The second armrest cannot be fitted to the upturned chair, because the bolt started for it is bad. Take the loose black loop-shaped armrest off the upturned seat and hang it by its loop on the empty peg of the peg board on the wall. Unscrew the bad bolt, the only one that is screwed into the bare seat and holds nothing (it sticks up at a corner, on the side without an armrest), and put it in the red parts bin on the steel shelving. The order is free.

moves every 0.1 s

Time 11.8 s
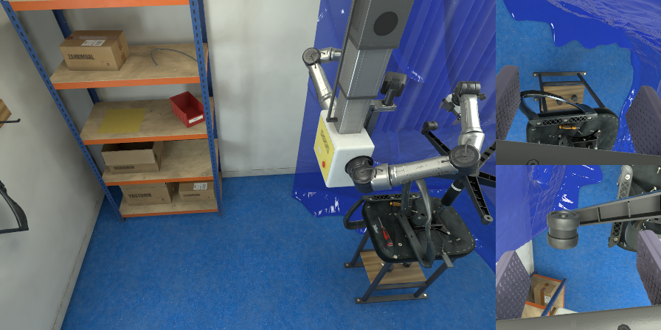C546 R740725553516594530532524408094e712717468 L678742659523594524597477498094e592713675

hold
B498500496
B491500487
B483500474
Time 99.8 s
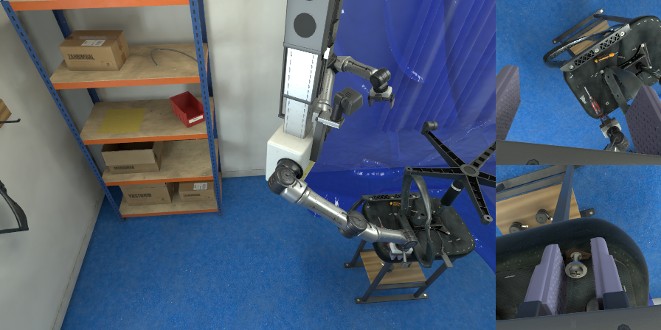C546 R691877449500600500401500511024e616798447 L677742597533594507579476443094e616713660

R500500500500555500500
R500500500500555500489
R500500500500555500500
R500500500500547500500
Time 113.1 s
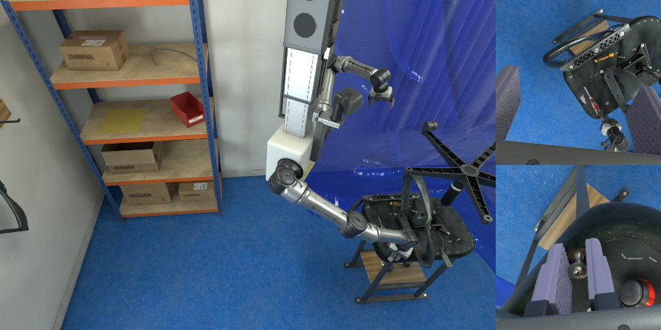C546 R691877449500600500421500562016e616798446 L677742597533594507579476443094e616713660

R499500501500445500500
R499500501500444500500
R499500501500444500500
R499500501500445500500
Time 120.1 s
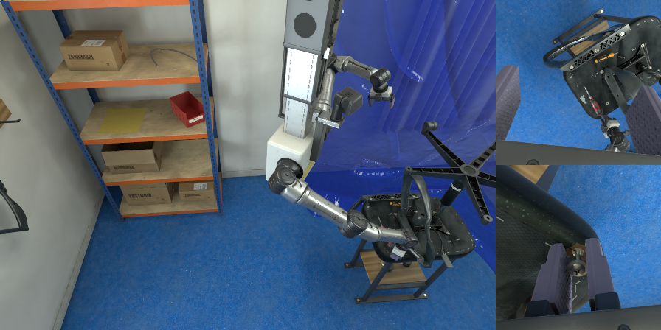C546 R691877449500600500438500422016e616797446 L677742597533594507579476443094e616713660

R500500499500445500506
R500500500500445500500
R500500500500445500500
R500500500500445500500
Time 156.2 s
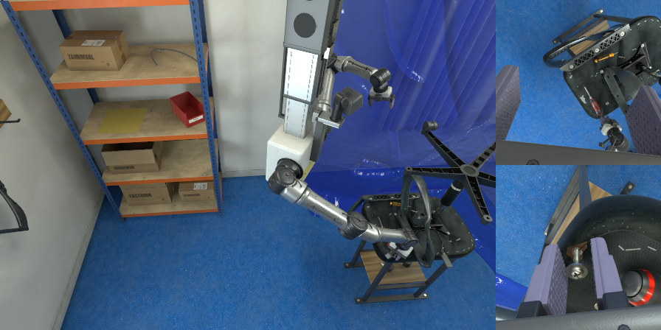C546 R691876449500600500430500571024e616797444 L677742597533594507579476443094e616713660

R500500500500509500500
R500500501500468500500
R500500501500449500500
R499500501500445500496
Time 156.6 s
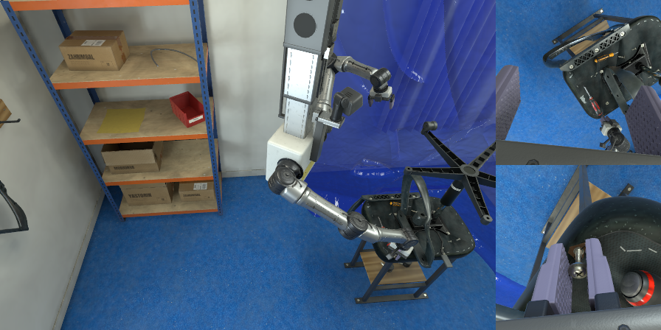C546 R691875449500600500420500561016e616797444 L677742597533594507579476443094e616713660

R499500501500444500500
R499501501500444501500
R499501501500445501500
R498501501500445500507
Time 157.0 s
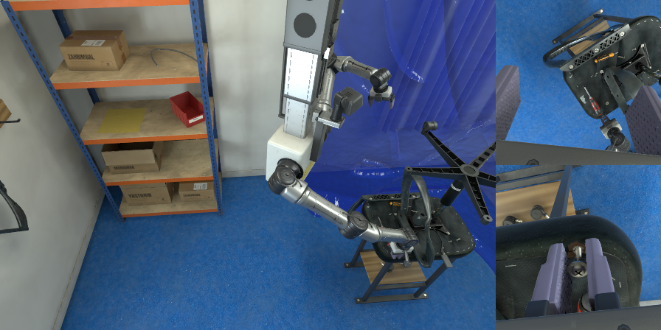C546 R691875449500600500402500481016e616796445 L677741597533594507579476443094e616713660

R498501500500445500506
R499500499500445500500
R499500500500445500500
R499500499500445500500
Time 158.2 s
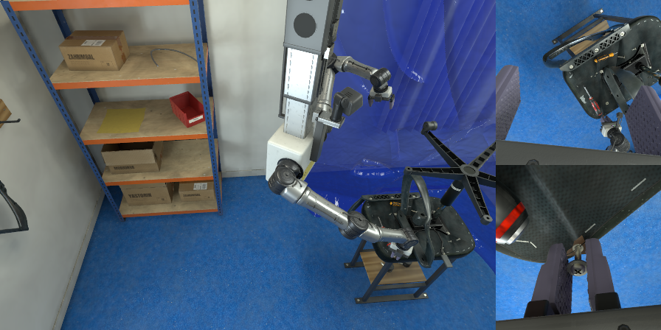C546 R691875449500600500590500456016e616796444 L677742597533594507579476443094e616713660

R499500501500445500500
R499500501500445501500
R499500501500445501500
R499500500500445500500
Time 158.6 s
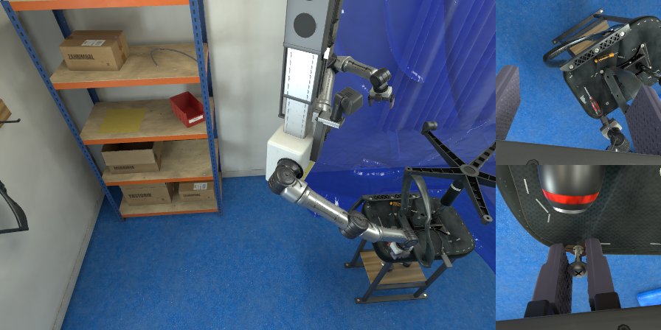C546 R691875449500600500593500537016e616796445 L677741597533594507579476443094e616713660

R499500500500446500500
R499500499500445500500
R500500499500445500500
R500500499500449500500
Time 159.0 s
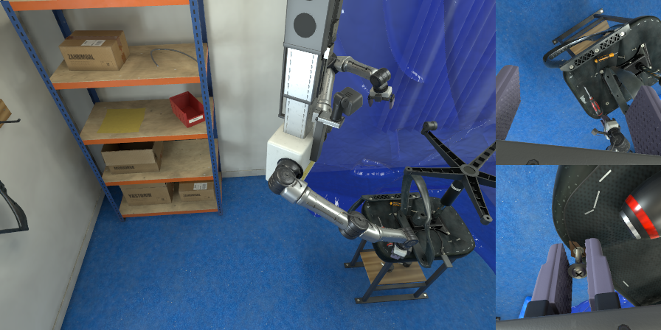C546 R691875449500600500536500593016e616795444 L677742597533594507579476443094e616713660

R500499500500468500500
R500498500
R500498500500498500500
hold
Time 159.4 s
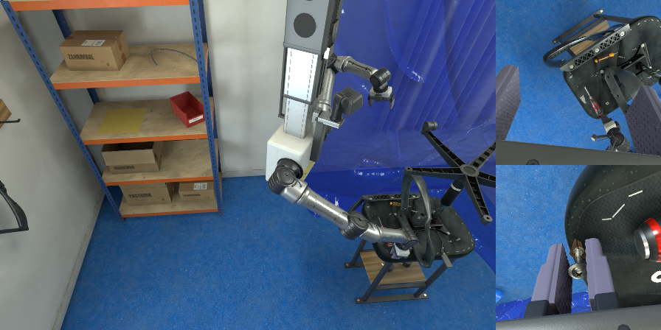C546 R690875449500600500508500600016e616795444 L677742597533594507579476443094e616713660

hold
hold
hold
hold
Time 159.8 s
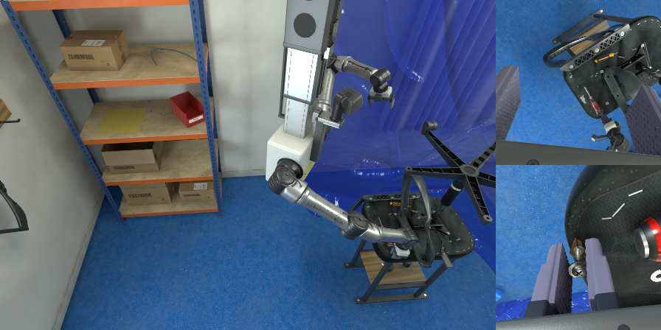C546 R690875449500600500508500600016e616795443 L677742597533594507579476443094e616713660

R501499500500500500510
R500499500500500500508
hold
R500500500
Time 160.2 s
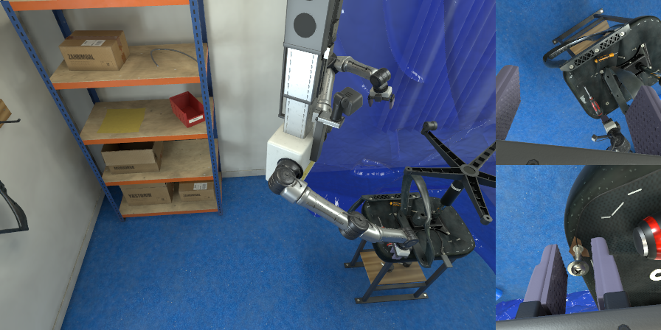C546 R691874449500600500508500600025e616795443 L677742597533594507579476443094e616713660

R500501500500513500500
R500501500500535500500
R500500500500549500500
R500500500500554500500
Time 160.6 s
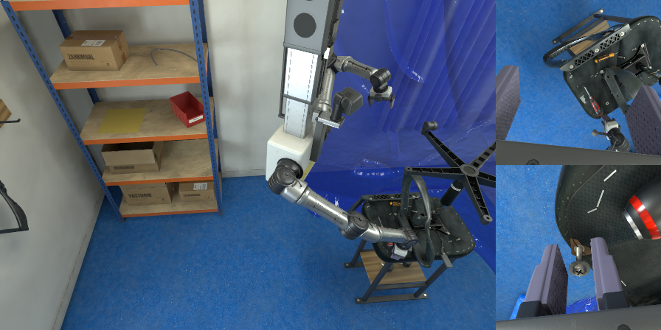C546 R691875449500600500550500587024e616795443 L677742597533594507579476443094e616713660

R500500500500555500500
R500500500500555500500
R500500500500555500500
R500501500500555500500
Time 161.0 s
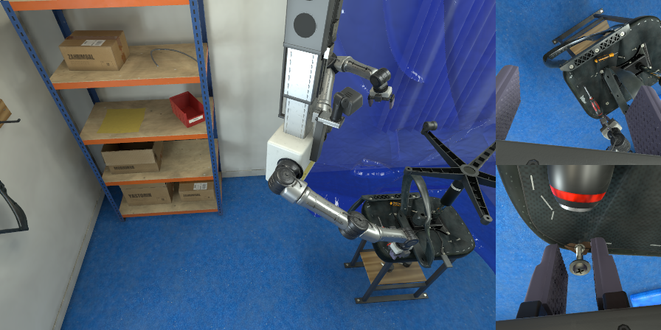C546 R691875449500600500595500532024e616795444 L677742597533594507579476443094e616713660

R500501500500555500500
R500500500500554500500
R500500500500554500500
R500500500500555500500
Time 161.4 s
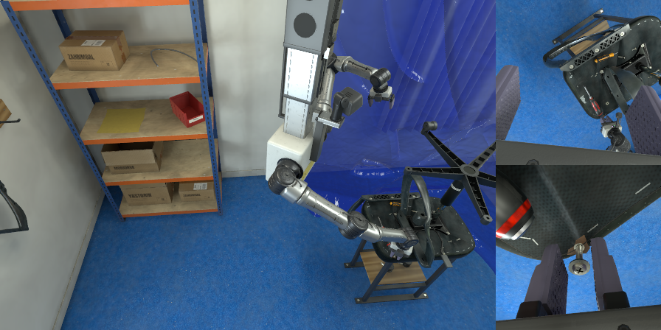C546 R691875449500600500582500443024e616796444 L677742597533594507579476443094e616713660

R500500500500555500500
R500500500500555499500
R500501500500555499500
R499501500500554500500
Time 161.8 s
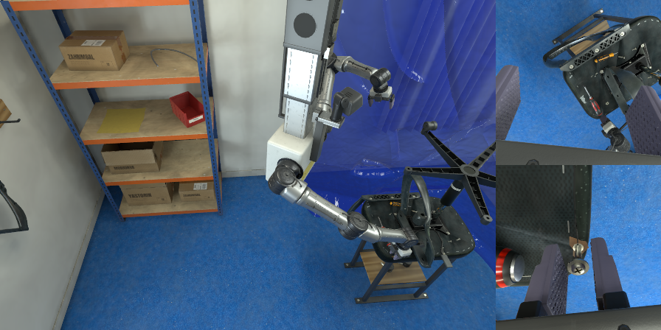C546 R691875449500600500513500401024e616796444 L677742597533594507579476443094e616713660

R500500501500554500500
R500500501500555500500
R500500500500555500500
R500500499500555500500
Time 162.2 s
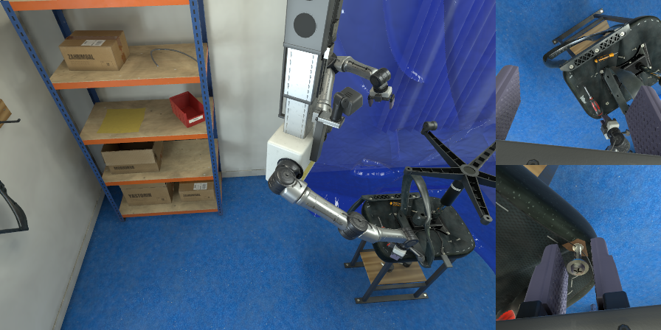C546 R691875449500600500444500417024e616796444 L677742597533594507579476443094e616713660

R500500500500555500500
R500500500500554500500
R500500500500554500500
R500500500500555500500e501497500
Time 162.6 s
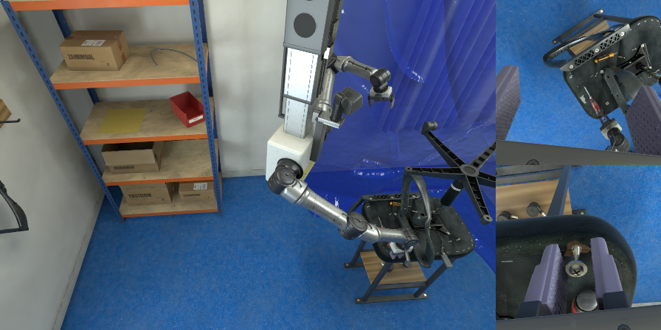C546 R691875449500600500400500495024e615797444 L677742597533594507579476443094e616713660

R500500500500555500500
R500500500500555500500
R500501500500555500489
R500500500500555500500
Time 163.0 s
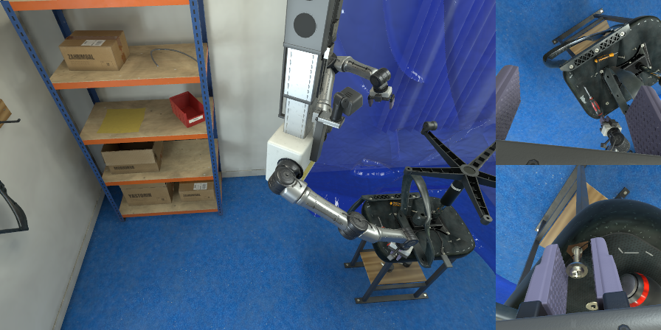C546 R691875449500600500429500571024e616796444 L677742597533594507579476443094e616713660

R500500500500530500500
R500500500500485500500
R500500500500455500500
R500500501500446500500
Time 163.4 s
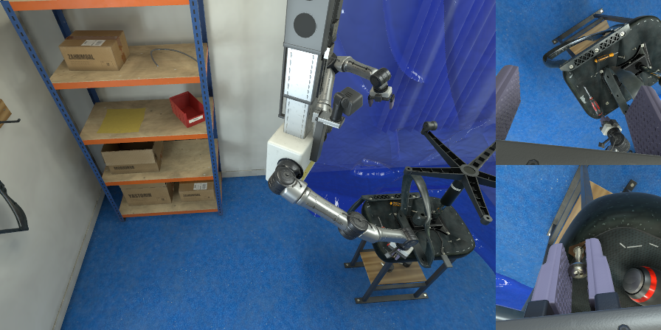C546 R691875449500600500433500574016e616796444 L677742597533594507579476443094e616713660

R499500501500445500500
R499500501500445500496
R499500501500445501500
R499500501500445501500
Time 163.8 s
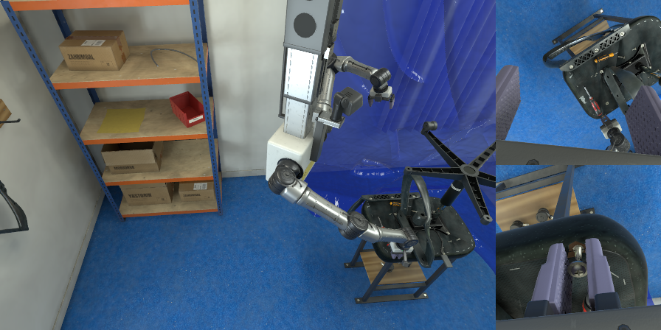C546 R691875449500600500400500500016e616796444 L677741597533594507579476443094e616713660

R499500500500445500500
R499500499500445500500
R499500499500445500500
R499500499500445500500
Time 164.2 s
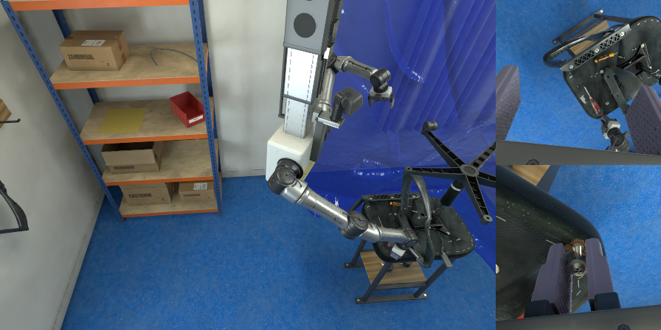C546 R691875449500600500441500420016e616796444 L677742597533594507579476443094e615713660

R500500499500445500500
R500500499500445500500
R500500500500445500500
R500500500500445500507
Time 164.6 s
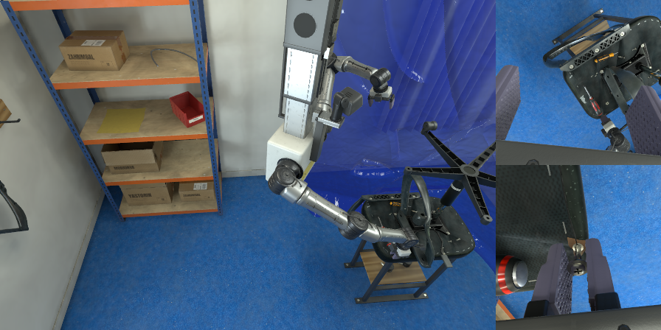C546 R691875449500600500520500402016e616796444 L677742597533594507579476443094e616713660

R500500500500445500506
R500500501500445500500
R500500501500445500500
R500500501500445500500
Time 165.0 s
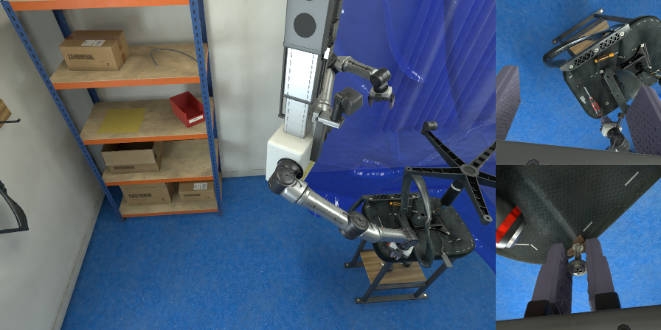C546 R691875449500600500586500448016e616795444 L677742597533594507579476443094e616713660

R499500501500445500500
R499500501500445501500
R499500500500445501500
R499501500500445500500
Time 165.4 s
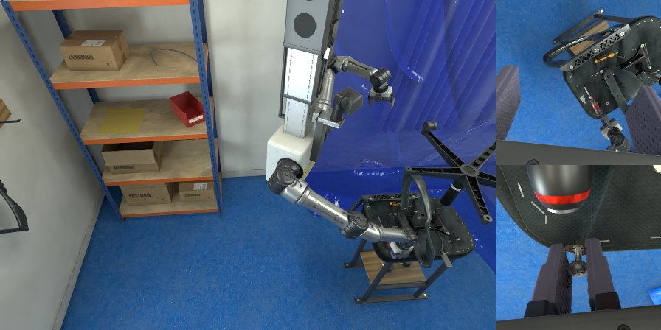C546 R691875449500600500596500529016e616795444 L677741597533594507579476443094e616713660

R499500500500445500500
R499500500500445500500
R499500499500445500500
R500500499500444500500
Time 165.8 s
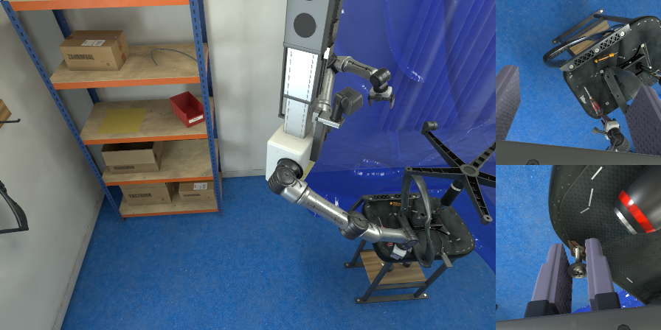C546 R691875449500600501543499590016e616795443 L677742597533594507579476443094e616713660

R500500499499457500500
R500498500499480500500
R500498500500495500500
hold
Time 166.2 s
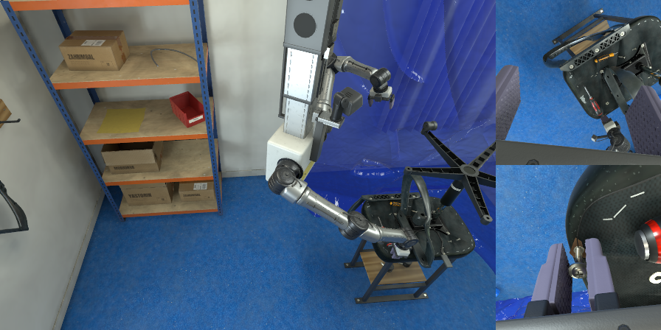C546 R690875449500600500505500600016e616795443 L677742597533594507579476443094e616713660

hold
R501499500500500500510
R500499500500500500508
hold
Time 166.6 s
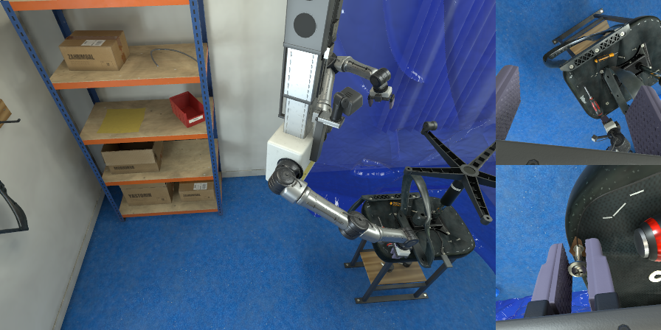C546 R691874449500600500505500600016e616795443 L677742597533594507579476443094e616713660

hold
R500500500500504500500
R500500500500523500500
R500500500500543500500
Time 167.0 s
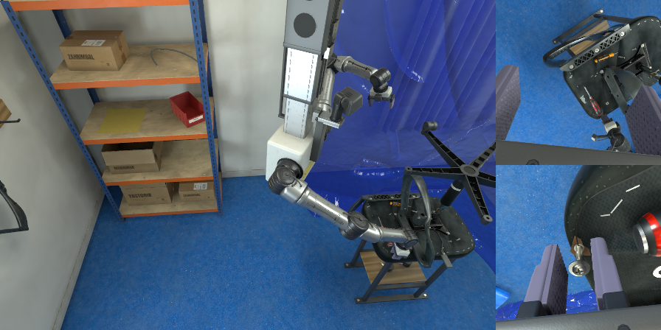C546 R691874449500600500512500599024e616795443 L677742597533594507579476443094e616713660

R500500500500553500500
R500501500500555500500
R500501501501555500500
R500500501501555500500
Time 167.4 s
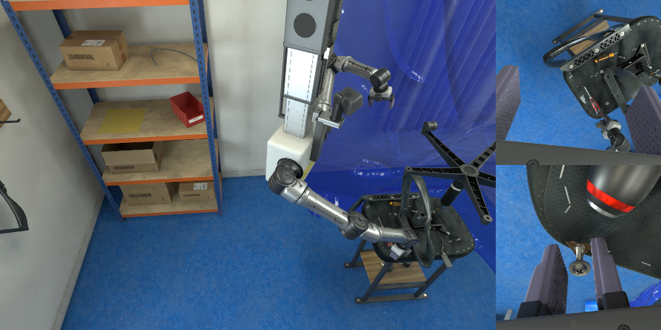C546 R691874449500600500585500553024e616795443 L677742597533594507579476443094e616713660

R500500500500555500500
R500500499500555500500
R500500500500555500500
R500500500500555500500
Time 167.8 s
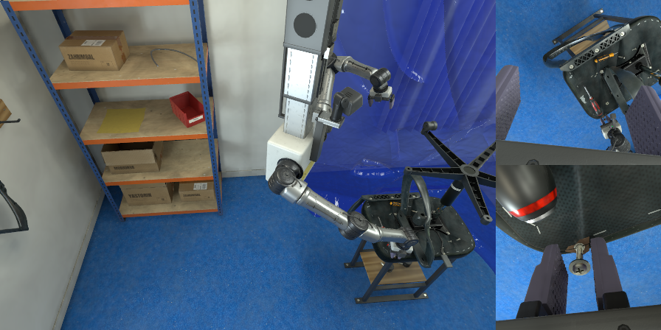C546 R691874449500600500598500483024e616795443 L677742597533594507579476443094e616713660

R500500500500555500500
R500500500500555500500
R500501500500555500500
R500501500500555500500
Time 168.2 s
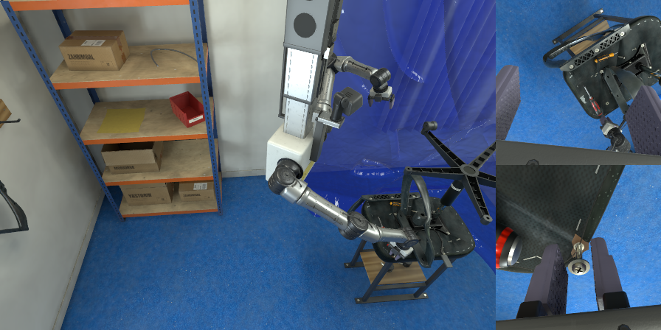C546 R691875449500600500544500410024e616796444 L677742597533594507579476443094e616713660

R500500500500555500500
R500500500500555500500
R500500500500555500500
R499500500500555500500
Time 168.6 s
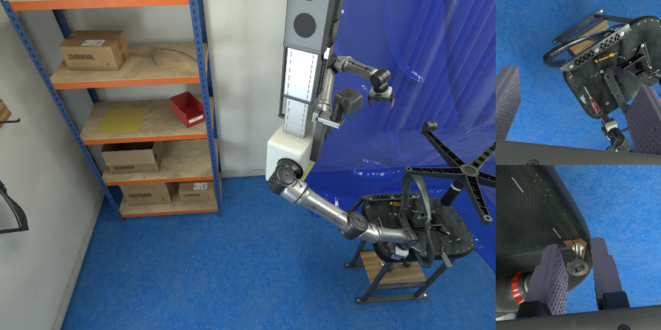C546 R691875449500600500463500407024e616796444 L677742597533594507579476443094e616713660

R500500500500555500500
R500501500500555500500
R500500501500554500500
R500500500500555500500
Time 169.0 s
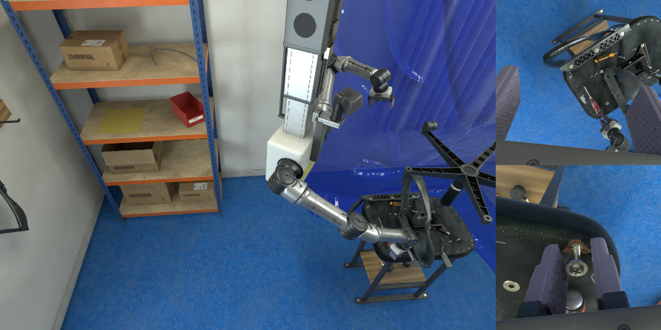C546 R691875449500600500407500464024e615796443 L677742597533594507579476443094e616713660

R500500499500555500500
R500500500500555500500
R500500501500555500500
R500500500500555500489e502497501
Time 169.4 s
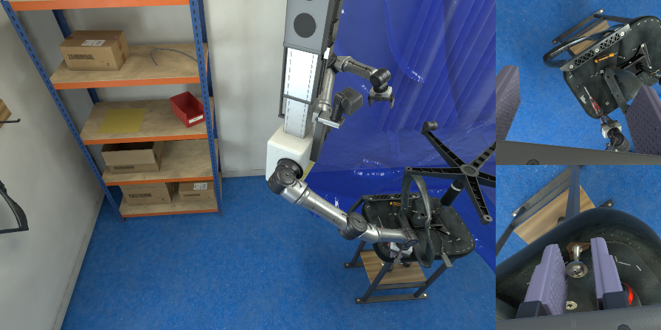C546 R691875449500600500411500545024e615797444 L677742597533594507579476443094e616713660

R500500500500555500500
R500500500500547500500
R500501500500509500500
R499500501500467500500
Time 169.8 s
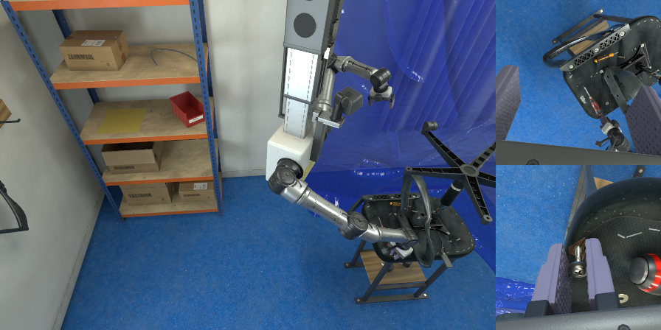C546 R691875449500600500447500585016e616796444 L677742597533594507579476443094e616713660

R499500501500448500500
R499500501500445501496
R499500501500444501500
R499501501500444500500
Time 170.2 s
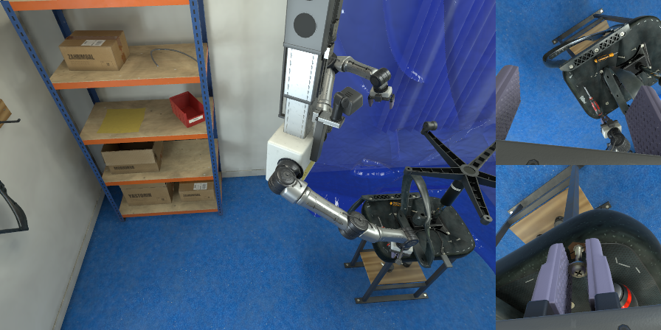C546 R691875449500600500405500531016e616796444 L677741597533594507579476443094e616713660

R499501501500445500500
R499501500500445501500
R499501500500445500500
R499500500500444500500
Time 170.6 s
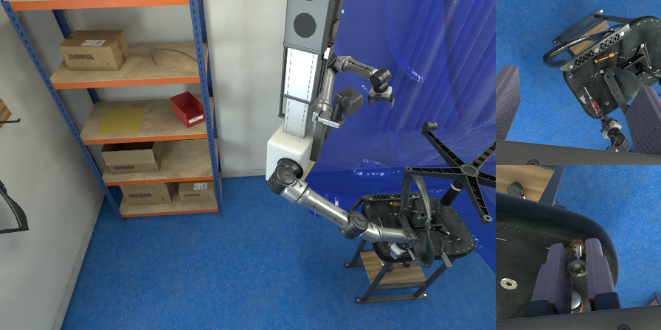C546 R691875449500600500413500450016e616796444 L677741597533594507579476443094e616713660

R499500500500445500500
R499500500500445500500
R500500500500445500500
R500500500500445500500
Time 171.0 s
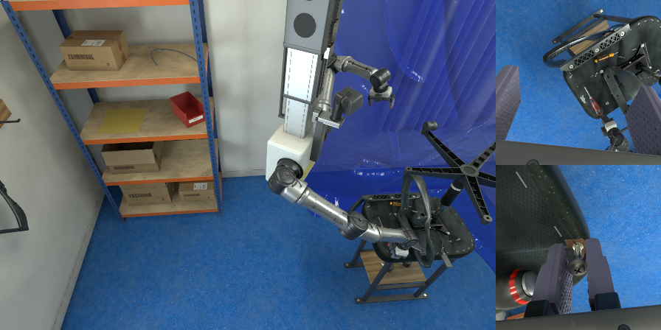C546 R690875449500600500489500401016e616795444 L677742597533594507579476443094e616713660

R500500500500445500507
R500500500500445500506
R500500501500445500500
R500500501500445501500
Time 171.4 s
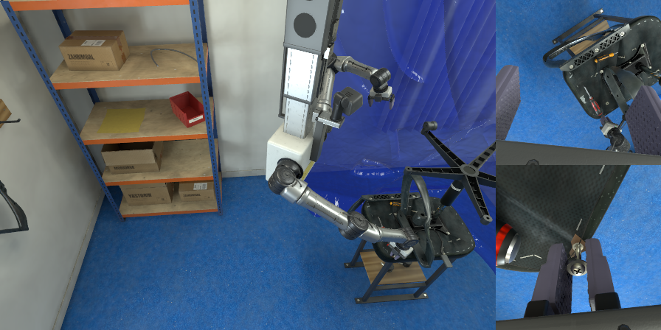C546 R691875449501600500566500425016e616795443 L677742597533594507579476443094e616713660

R500500501500445501500
R499500501500445500500
R499500501500445500500
R499500500500445500500
